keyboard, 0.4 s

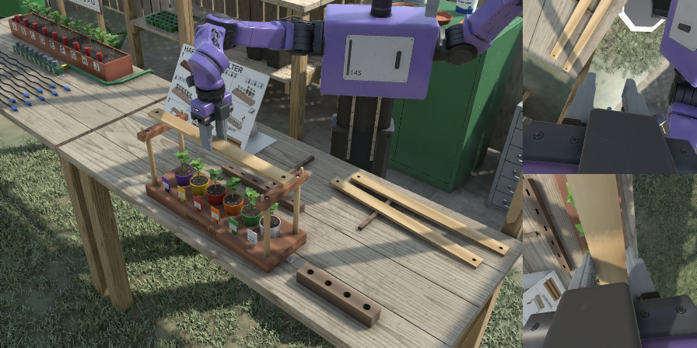R -121 707 1129, 1 100 1, -67 1 -74, 39. L 425 446 1329, 0 100 0, 29 0 96, 36. Base. Camera 1008, 0 58 81, 100 1 0

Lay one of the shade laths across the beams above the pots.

R> a27 f29 w1 x10
